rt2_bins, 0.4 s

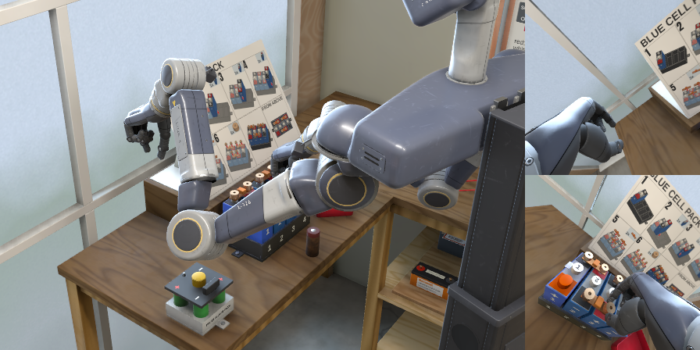R 490 14 145, 0 0 -100, 96 28 0, 6, tips 11 32 124, 19 61 125, 7 45 70, -10 42 62, -21 41 56. L 547 334 324, 0 0 -100, -97 -26 0, 14, tips 15 -26 125, 15 -67 125, 6 -44 74, -10 -40 66, -22 -39 59. Base. Camera -666 954 1085, 68 -51 -52, -60 -80 1

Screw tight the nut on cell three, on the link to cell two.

0 128 128 128 128 128 128 230 127 115 131 126 141 132 128 128 128 128 128 128 128 128 128 128 128 128 128 128 128 219 128 128 128 128 128 128 128 128 128 128 128 128 128 128 128 128 128 128
